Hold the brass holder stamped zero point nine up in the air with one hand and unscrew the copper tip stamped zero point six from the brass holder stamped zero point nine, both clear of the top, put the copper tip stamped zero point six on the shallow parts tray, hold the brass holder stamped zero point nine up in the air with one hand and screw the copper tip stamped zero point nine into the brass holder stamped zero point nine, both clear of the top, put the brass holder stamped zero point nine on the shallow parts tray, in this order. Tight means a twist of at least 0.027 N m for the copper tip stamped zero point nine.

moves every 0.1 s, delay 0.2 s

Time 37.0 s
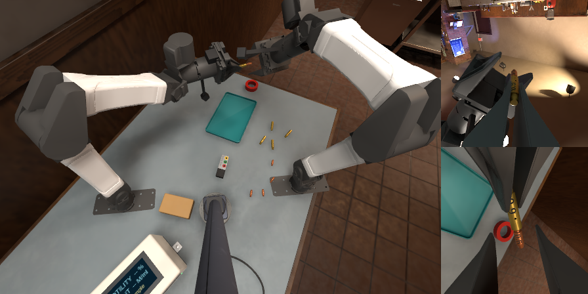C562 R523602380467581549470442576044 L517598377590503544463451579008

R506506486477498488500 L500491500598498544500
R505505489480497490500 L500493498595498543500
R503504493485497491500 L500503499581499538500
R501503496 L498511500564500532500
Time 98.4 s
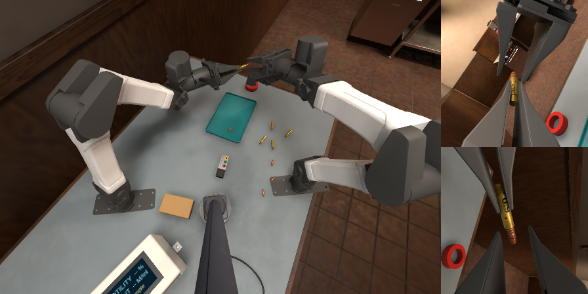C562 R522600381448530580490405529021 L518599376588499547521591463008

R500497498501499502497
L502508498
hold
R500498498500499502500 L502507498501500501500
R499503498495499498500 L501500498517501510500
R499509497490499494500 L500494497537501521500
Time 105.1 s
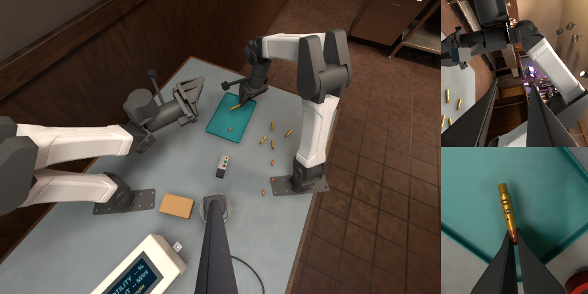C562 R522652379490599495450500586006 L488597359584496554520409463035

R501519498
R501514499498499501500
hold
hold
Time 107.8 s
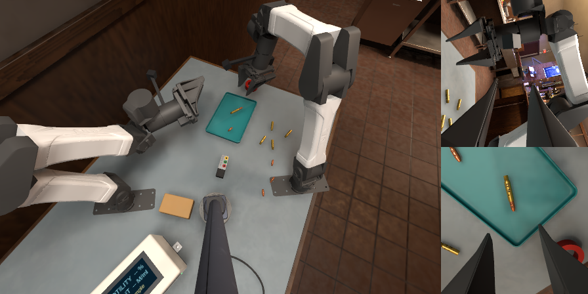C562 R522630379491599494450501586050 L488597359584497554520409463035

hold
hold
hold
hold
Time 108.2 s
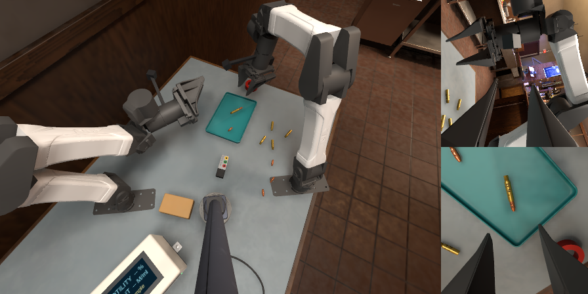C562 R522630379491599494450501586050 L488597359584497554520409463035

hold
hold
hold
hold
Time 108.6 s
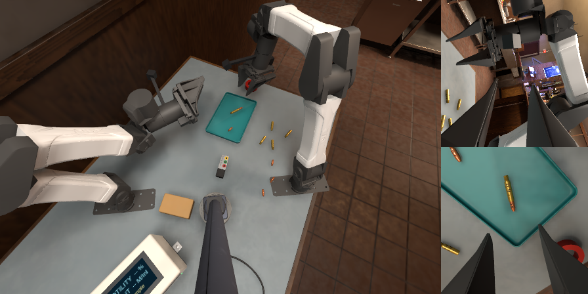C562 R522630379491599494450501586050 L488597359584497554520409463035

done
